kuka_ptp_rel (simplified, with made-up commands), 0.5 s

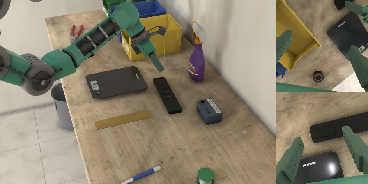R joints -26 -12 46 70 137 96 0, 528 -42 106, 47 -3 -88, -7 -100 0, 70. L joints -3 -7 83 41 142 140 -98, 525 150 274, 10 -26 -96, -80 -60 8, 104. Torso joints 433. Base. Camera 108 -1146 866, 23 76 -60, 95 -31 -2

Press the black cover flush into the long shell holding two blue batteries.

END
